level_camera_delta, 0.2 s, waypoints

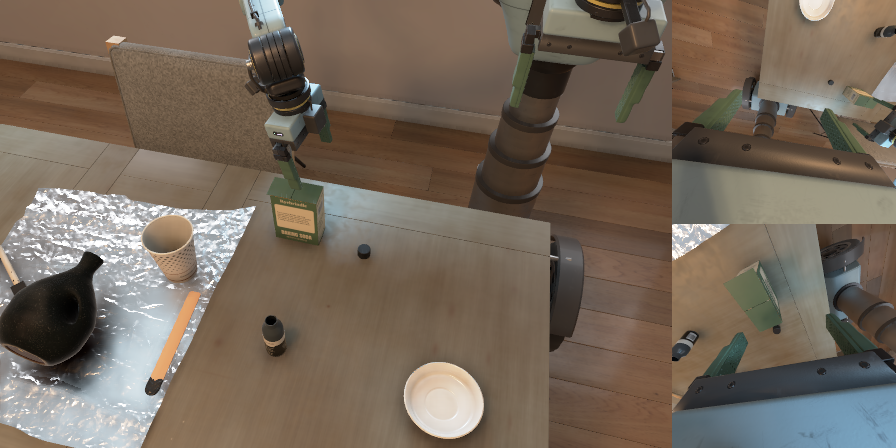R -51 646 706, 20 98 1, 42 -9 90, 110. L 272 395 526, 0 100 0, -97 0 25, 110. Camera 824, -1 76 65, 100 1 0

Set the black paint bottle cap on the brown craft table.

R536511474495465504500 L500500500
